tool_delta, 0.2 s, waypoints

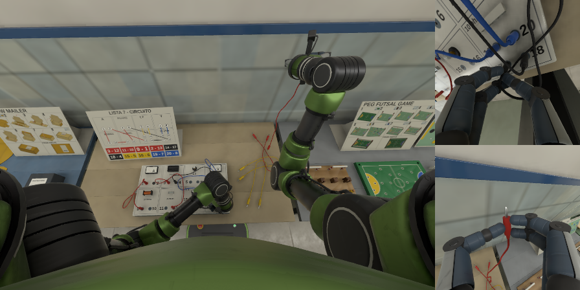R 301 357 514, 46 36 81, 88 -33 -35, 6, tips 0 -12 128, 12 12 131, -12 11 130. L -16 830 110, -31 95 -5, 79 23 -57, 0, tips 0 -1 142, 12 -15 145, -12 1 145. Base. Head 0 62. Camera 905, 0 88 47, 100 0 0

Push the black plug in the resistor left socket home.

R518508488500504506494t500505497i500496498m500495498 L502501509499499500501t500479486i500522492m500518489 B500500500
